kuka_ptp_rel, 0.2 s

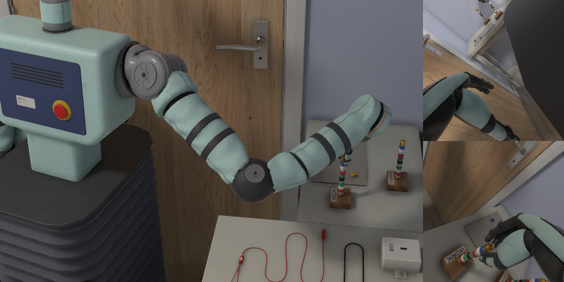R joints -23 53 51 91 127 -108 -27, 239 -607 134, 0 0 -100, 84 54 -1, 17, tips 13 25 104, 21 55 106, 5 54 105. L joints -8 -2 -24 144 67 -130 10, 248 60 81, 0 0 -100, -42 91 0, 81, tips 13 10 103, 18 -89 104, 3 -90 105. Torso joints 254. Base. Camera -1061 -901 1102, 74 36 -57, 42 -91 -4

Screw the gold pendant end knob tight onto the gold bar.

R: PTP_REL {A1 3.71, A2 7.86, A3 -7.75, A4 -9.96, A5 14.41, A6 -13.52, A7 -14.37}
R: GRIP(17.1)
